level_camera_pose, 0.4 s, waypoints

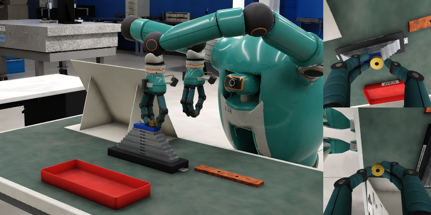R 114 372 1651, 1 100 1, -61 1 -80, 18, tips 0 -18 145, 12 17 146, -12 17 146. L -19 365 1479, -1 100 0, 53 0 -85, 32, tips 0 25 145, 12 -24 146, -12 -24 147. Base. Camera 499, 0 21 98, 100 -1 0
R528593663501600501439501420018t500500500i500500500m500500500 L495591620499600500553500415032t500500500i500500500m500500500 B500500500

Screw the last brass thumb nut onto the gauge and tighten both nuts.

R528593663501600501439501421003t500508497i500492497m500493498 L495591620499600500576500435033
